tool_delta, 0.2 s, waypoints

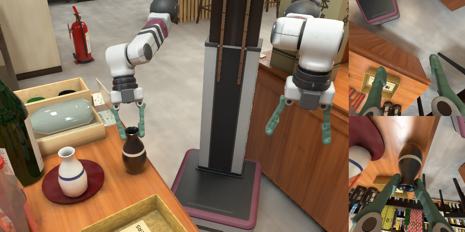R -116 528 709, 14 87 -48, 96 0 27, 31. L 264 411 554, 0 100 0, 96 0 -29, 100. Camera 1307, 0 55 83, 100 0 0

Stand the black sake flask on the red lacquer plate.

R492493484502500503469 L500500500
